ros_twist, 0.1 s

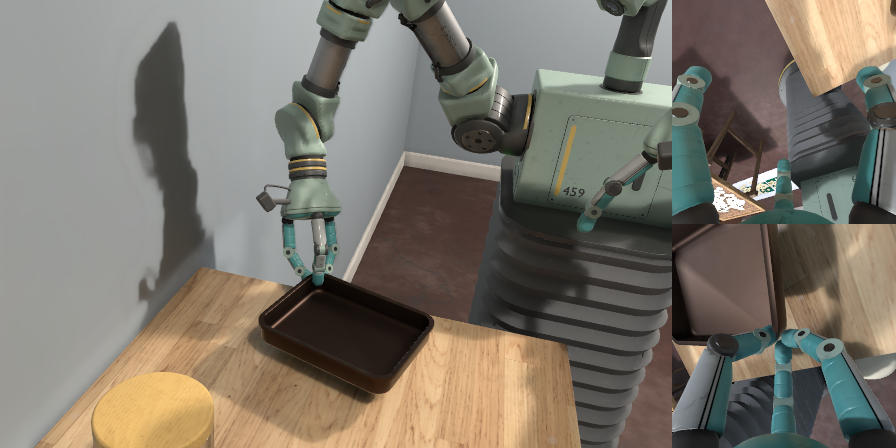R 362 -426 67, 44 26 -86, -74 -44 -51, 2, tips 0 -14 146, 5 3 146, -7 3 146. L 453 -2 273, 0 0 -100, 0 -100 0, 142, tips 0 82 147, 71 -41 147, -71 -41 147. Camera 1153 -233 566, -88 -19 -45, -25 97 8

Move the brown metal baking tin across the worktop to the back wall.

right_twist: {linear: {x: -0.025, y: -0.031, z: 0.000}, angular: {x: -0.01, y: 0.02, z: -0.69}}
right_gripper: {position: 0.016}
right_thumb: {thumb_x: 0.000, thumb_y: 0.000, thumb_z: 0.000}
right_index: {index_x: 0.000, index_y: 0.000, index_z: 0.000}
right_middle: {middle_x: 0.000, middle_y: 0.000, middle_z: 0.000}
left_twist: {linear: {x: 0.000, y: 0.000, z: 0.000}, angular: {x: 0.00, y: 0.00, z: 0.00}}
left_gripper: {position: 0.142}
left_thumb: {thumb_x: 0.000, thumb_y: 0.000, thumb_z: 0.000}
left_index: {index_x: 0.000, index_y: 0.000, index_z: 0.000}
left_middle: {middle_x: 0.000, middle_y: 0.000, middle_z: 0.000}
